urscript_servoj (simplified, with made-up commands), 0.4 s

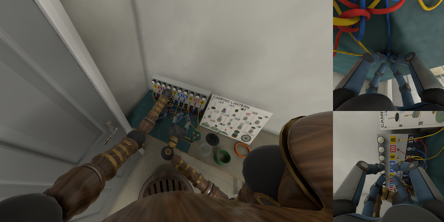R joints -35 -24 -6 119 -91 -76 -50, 511 -220 216, 81 -59 0, 42 57 -71, 36, tips 0 -28 179, 28 0 178, 0 28 179, -28 0 179. L joints -23 38 -15 55 -5 -108 92, 673 -26 24, -9 36 -93, -54 -80 -26, 20, tips 0 20 179, 19 0 179, 0 -20 179, -19 0 179. Torso joints 470. Base. Head -10 54. Camera 107 -15 904, 57 -11 -81, -18 -98 0
right: servoj([-0.6041, -0.4119, -0.0973, 2.0700, -1.5915, -1.3236, -0.8765])
right: rq_move(208)
right: set_thumb([0.000, -0.028, 0.179])
right: set_index([0.028, 0.000, 0.178])
right: set_middle([0.000, 0.028, 0.179])
right: set_ring([-0.028, 0.000, 0.179])
left: servoj([-0.4077, 0.6582, -0.2685, 0.9574, -0.0934, -1.8832, 1.6032])
left: rq_move(229)
left: set_thumb([0.000, 0.020, 0.179])
left: set_index([0.019, 0.000, 0.179])
left: set_middle([0.000, -0.020, 0.179])
left: set_ring([-0.019, 0.000, 0.179])
set_torso([0.470])
set_base([0.000, 0.000, 0.0000])
set_head([-0.1827, 0.9484])

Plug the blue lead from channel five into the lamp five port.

left: servoj([-0.4081, 0.6577, -0.2690, 0.9584, -0.0940, -1.8838, 1.6037])
left: rq_move(240)
left: set_thumb([0.000, 0.016, 0.179])
left: set_index([0.013, 0.000, 0.178])
left: set_middle([0.000, -0.015, 0.179])
left: set_ring([-0.014, 0.000, 0.179])
set_head([-0.1824, 0.9468])
